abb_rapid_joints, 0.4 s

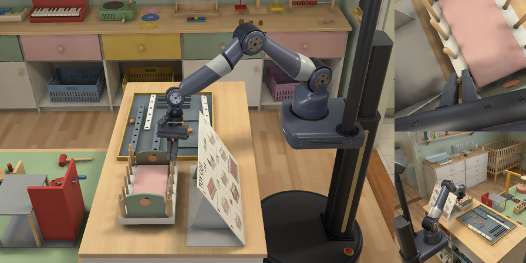R joints -21 60 56 27 54 -73, 630 304 128, 8 42 -90, 98 -19 0, 9. Torso joints 589. Base. Camera 522 1645 1196, 1 -81 -58, -100 1 -2
MoveAbsJ [-20.7,59.9,55.8,27.3,53.7,-72.7], vmax, fine, tool0;
g_MoveTo 8.7;
Set_torso [588.9];
Set_base [0.0,0.0,0.0];

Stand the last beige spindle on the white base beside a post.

MoveAbsJ [-20.7,60.8,56.0,27.7,52.6,-73.4], vmax, fine, tool0;
g_MoveTo 0.0;
Set_base [0.1,-0.2,0.0];
